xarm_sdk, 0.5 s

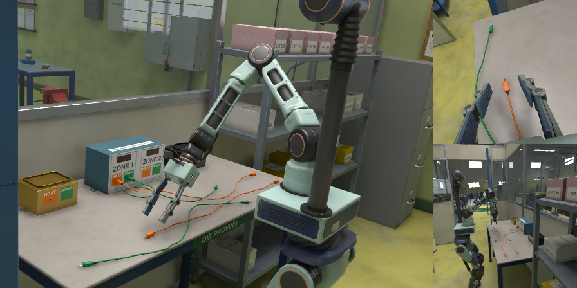R 369 301 895, 0 68 -74, 100 1 0, 60. Base. Camera -567 1318 1515, 56 -78 -27, -79 -61 11
arm.set_servo_cartesian([369.1, 301.0, 895.4, 179.8, -42.6, 90.4])
arm.set_gripper_position(368)
base.move(0.0, 0.0, 0.0)

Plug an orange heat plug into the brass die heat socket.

arm.set_servo_cartesian([369.8, 303.9, 893.0, 179.8, -42.3, 91.1])
